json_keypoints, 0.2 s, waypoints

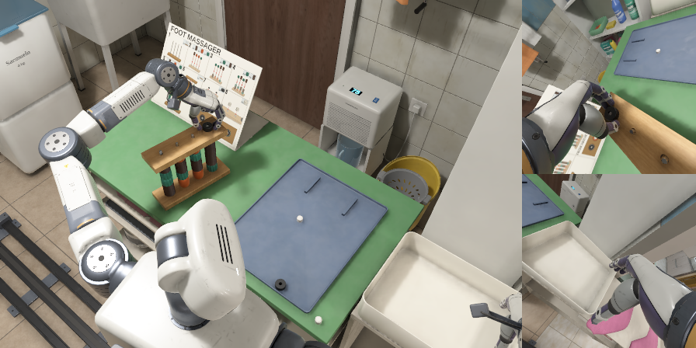R 354 -517 273, 0 0 -100, 100 0 0, 96, tips 15 -12 123, 21 106 124, 4 106 125, -13 107 122, -28 104 102. L 616 352 215, -1 1 -100, -64 77 1, 31, tips 16 -23 124, 24 -69 125, 6 -70 125, -10 -41 57, -22 -41 51. Base. Camera -203 -269 1186, 57 31 -76, 48 -88 0
{"right": {"points": [353.6, -517.3, 392.6, 295.7, -517.4, 272.6, 411.7, -517.3, 272.7], "thumb": [14.9, -12.0, 123.1], "index": [21.1, 105.6, 124.2], "middle": [3.9, 106.3, 125.3], "ring": [-12.6, 106.7, 121.6], "little": [-28.1, 104.4, 102.2]}, "left": {"points": [616.5, 351.2, 335.3, 599.3, 372.0, 215.5, 632.0, 332.4, 215.0], "thumb": [15.8, -23.3, 124.3], "index": [23.8, -69.3, 124.6], "middle": [6.2, -69.9, 125.3], "ring": [-9.8, -41.4, 57.0], "little": [-22.2, -41.4, 51.2]}, "base": [0.0, 0.0, 0.000]}

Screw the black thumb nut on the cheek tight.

{"right": {"points": [354.3, -517.9, 391.9, 296.3, -518.0, 271.9, 412.3, -517.9, 271.9]}, "left": {"points": [616.5, 351.1, 335.3, 592.2, 362.3, 215.3, 640.5, 340.2, 215.2], "thumb": [15.4, -22.8, 124.3], "index": [23.8, -69.8, 125.1], "middle": [6.2, -70.8, 125.2], "ring": [-9.9, -41.0, 62.0], "little": [-21.5, -39.4, 56.5]}, "base": [0.0, 0.1, 0.000]}
